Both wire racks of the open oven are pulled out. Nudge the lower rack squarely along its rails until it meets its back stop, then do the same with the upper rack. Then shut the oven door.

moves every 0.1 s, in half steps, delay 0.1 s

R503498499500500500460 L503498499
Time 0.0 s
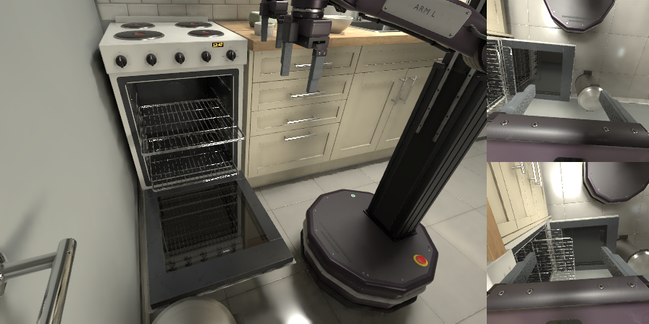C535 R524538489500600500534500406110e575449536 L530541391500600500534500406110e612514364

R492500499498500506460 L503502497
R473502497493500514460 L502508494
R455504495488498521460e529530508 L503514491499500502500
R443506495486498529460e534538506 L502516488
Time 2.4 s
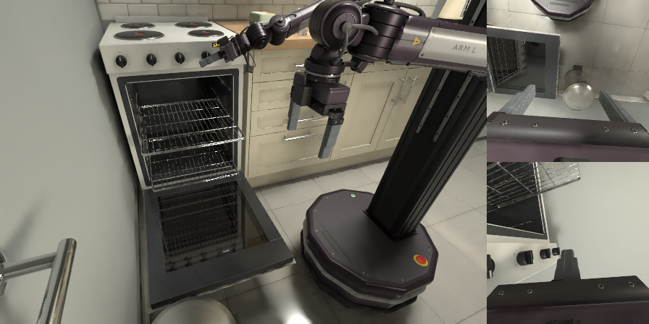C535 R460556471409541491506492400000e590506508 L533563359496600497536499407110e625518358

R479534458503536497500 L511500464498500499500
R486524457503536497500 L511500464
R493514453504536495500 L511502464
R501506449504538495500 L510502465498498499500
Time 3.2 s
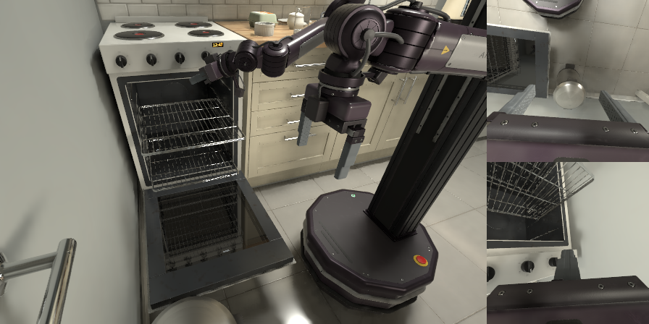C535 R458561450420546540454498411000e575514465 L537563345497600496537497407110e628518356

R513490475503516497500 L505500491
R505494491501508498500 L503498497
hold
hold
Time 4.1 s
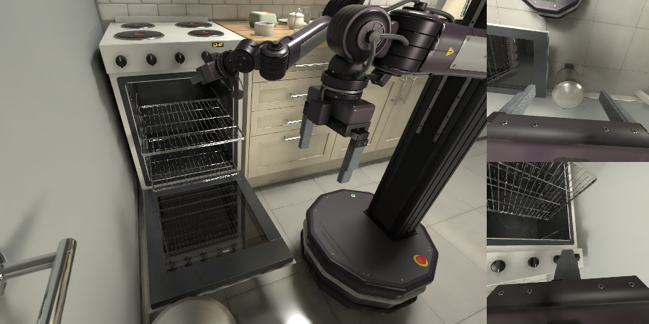C535 R460559447425546546448500415000e572513458 L537564344497600495537497407110e628518356

hold
hold
L503500499
R502500501 L503502499
R502506501e494506504 L502508501e497508497
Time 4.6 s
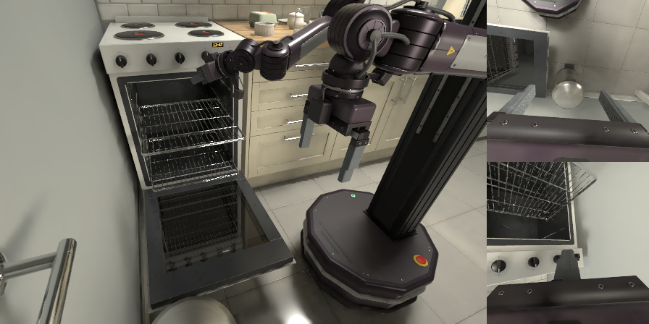C535 R460559447425546546448500415000e572513459 L537563344497600495537497407110e629518356

R502516501e494518504 L502518501e497520497
R501524503e496528499 L500526500e496528499
R502532501e497534497 L500534500e496534501
R503542499e497538497 L502542501e497540501
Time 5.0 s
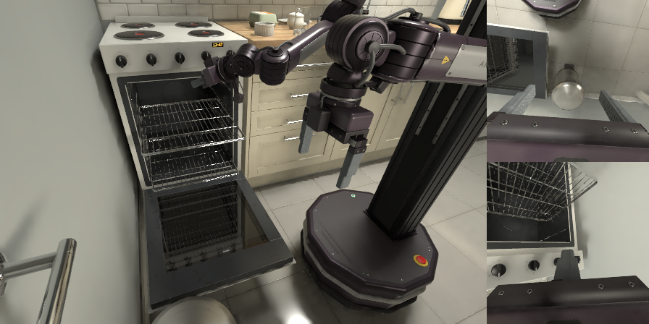C535 R460564447425546546448500415000e571519459 L537568344497600495537497407110e629524356

R502548501e498540495 L502548501e498542499
R502548501e498540493 L502548501e498540499
R502542501e498538495 L502544501e498540499
R502538501e497538497 L502540501e497540501
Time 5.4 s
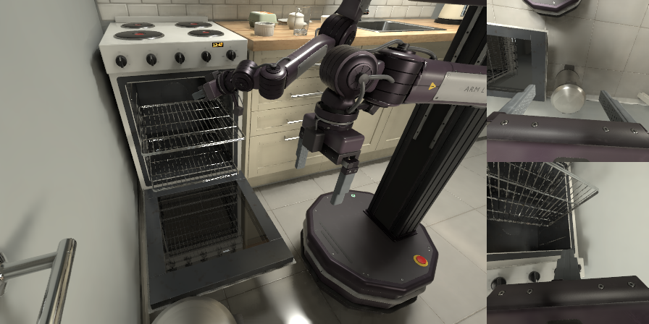C535 R460575447425546546448500415000e571528459 L537579344497600495537497407110e629534356

R502538501e496538499 L502538501e497540501
R502540501e497538497 L502540501e498540499
R502536501e497538497 L502538501e496540499
R503536499e497538497 L502538501e498540499
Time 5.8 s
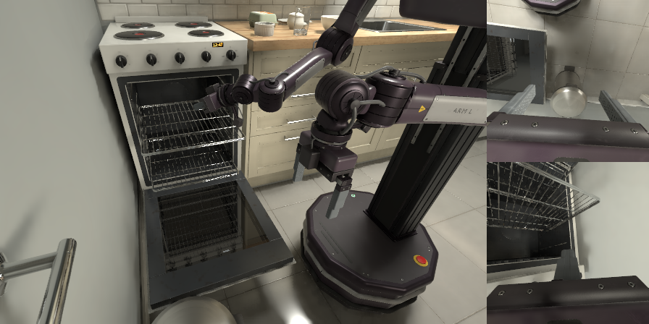C535 R460584447425546547448500415000e571537459 L537588344497600495537497407110e629543356

R502538501e497538497 L502536501e497540501
R502536501e497538497 L502536501e497540501
R502538501e497538497 L502538501e496540499
R502538501e499540497 L502538501e496540499
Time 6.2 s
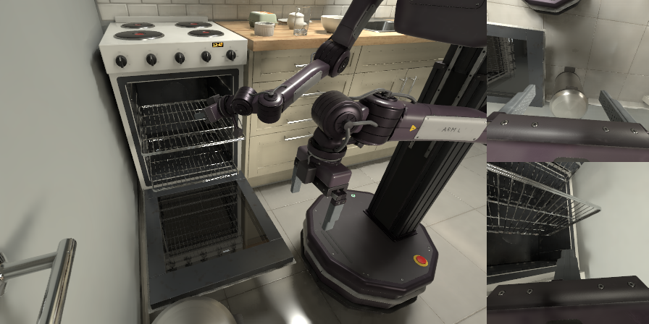C535 R460593447425546546448500415000e571546459 L537597344497600495537497407110e629551356

R502538501e497540497 L501540498e496540501
R503538499e497538497 L501540498e497540501
R502536501e496538499 L502538501e498540499
R502538501e497538497 L502540501e498540499
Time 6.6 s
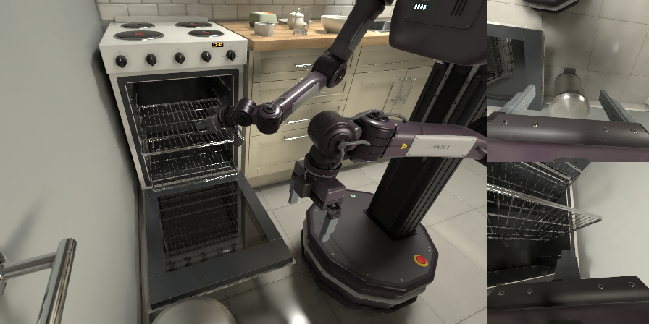C535 R460602447425546546448500415000e571555459 L537606344497600495537497407110e629561356

R502540501e497538497 L502540501e498540499
R502538501e499540497 L502536501e497540501
R500536500e498540499 L502536501e497540501
R502538501e497540497 L502540501e498540499
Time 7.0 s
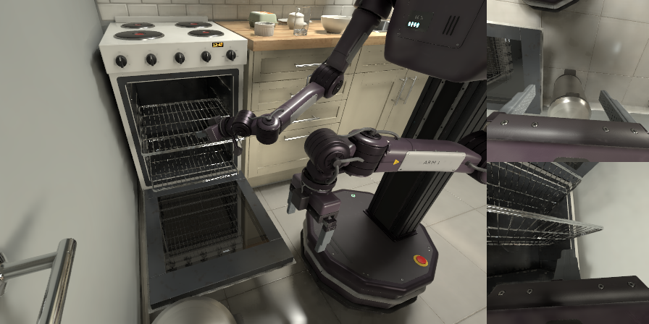C535 R460611447425546546448500415000e571564459 L537615344497600495537497407110e629570356

R502538501e497540497 L500540500e496540499
R502538501e499540497 L500538500e496540499
R502534501e498540499 L502534501e497540501
R502526501e497538501 L502526501e497538501
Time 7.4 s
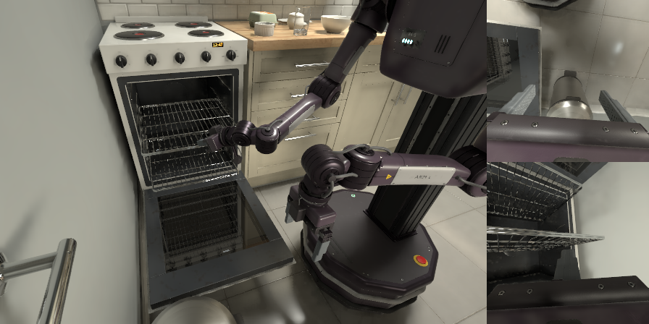C535 R460620447425546546448500415000e571573459 L537624344497600495537497407110e629579356

R502516501e497526501 L502516501e496526499
Re498510499 L500506500e496510499
Le497500501
hold
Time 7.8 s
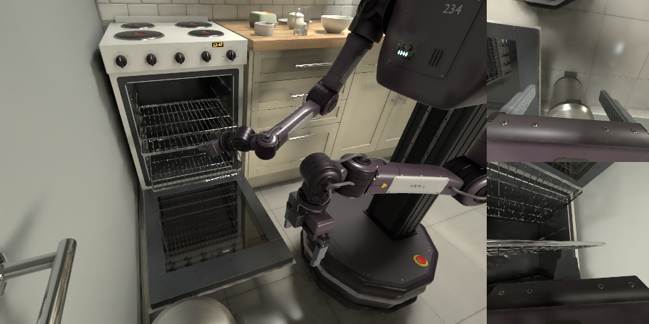C535 R460623447424546546448500415000e571577460 L537627344497600495537497407110e628582356

hold
R500500500
R500502500 L502504501
R502508501e499510497 L502510501e498510499
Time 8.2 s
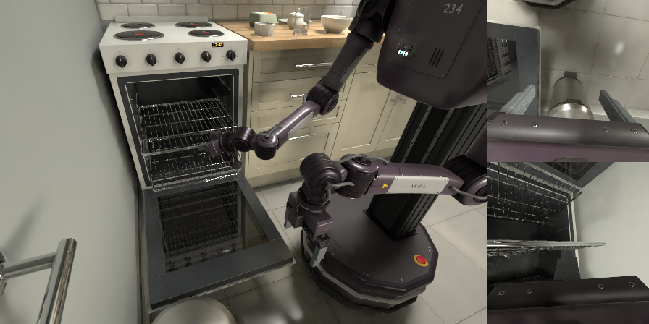C535 R460623447425546546448500415000e571576459 L537627344497600495537497407110e628582356

R502518501e499522497 L502518501e498522499
R502528501e498530499 L501528498e498530499
R500534500e499534497 L501536498e498536499
R502542501e497538497 L500542500e498540499
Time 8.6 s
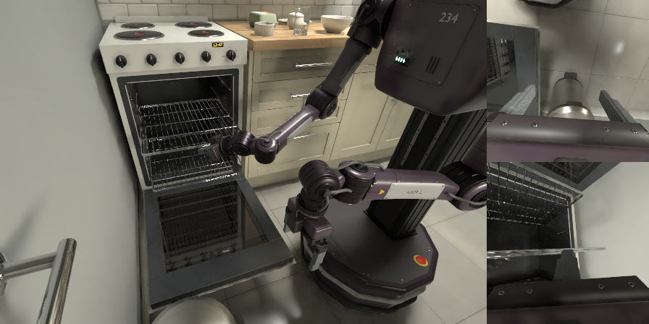C535 R460629447425546546448500415000e571583459 L537634344497600495537497407110e628588356

R503548499e498540495 L502550501e500540500
R502546501e498540495 L502548501e500540500
R500540500e499540497 L502542501e498540499
R500540500e499540497 L502540501e498540499
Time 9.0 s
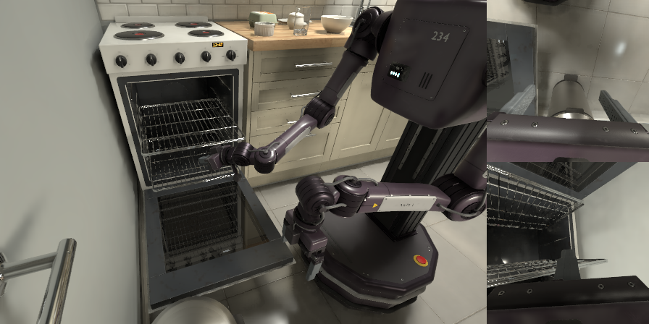C535 R460640447425546546448500415000e571592459 L537644344497600495537497407110e629598356

R502542501e499540497 L500540500e497540501
R502538501e498540499 L500538500e497540501
R502538501e498540499 L502538501e498540499
R502536501e499540497 L502538501e498540499
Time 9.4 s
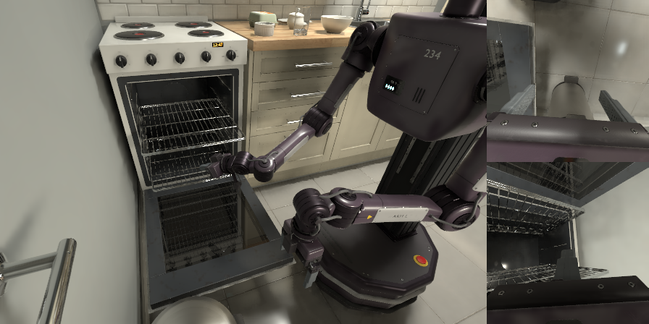C535 R460649447425546546448500415000e571601459 L537653344497600495537497407110e629607356

R502540501e499540497 L502540501e497540501
R500538500e499540497 L500538500e497540501
R500538500e499540497 L500540500e498540499
R501540498e499540497 L500542500e498540499
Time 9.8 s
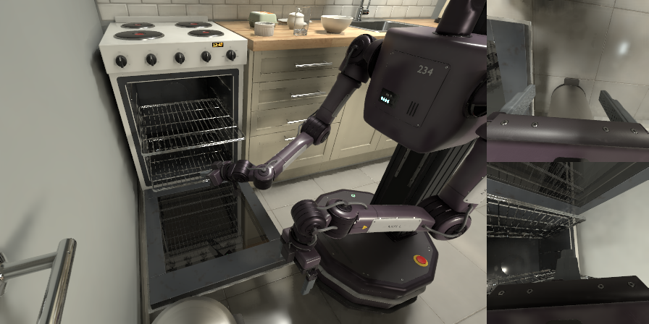C535 R460658447425546546448500415000e571610459 L537662344497600496537497407110e628616356

R502540501e498540499 L502540501e500540500
R502538501e498540499 L502538501e500540500
R502538501e498540499 L502538501e498540499
R500538500e499540497 L500540500e498540499
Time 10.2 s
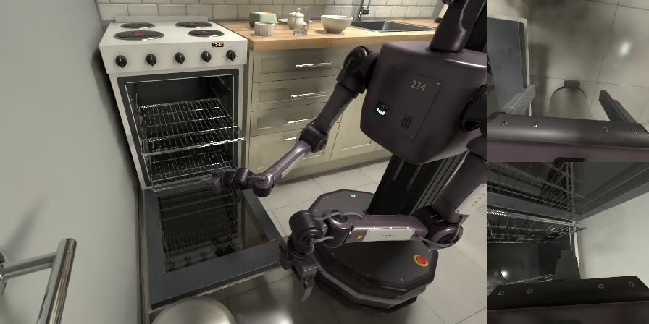C535 R460667447425546546448500415000e571619459 L537672344497600495537497407110e629625356

R500540500e499540497 L500540500e497540501
R502538501e498540499 L500538500e499540502
R502536501e498540499 L502536501e500540500
R502540501e499540497 L502540501e500540500
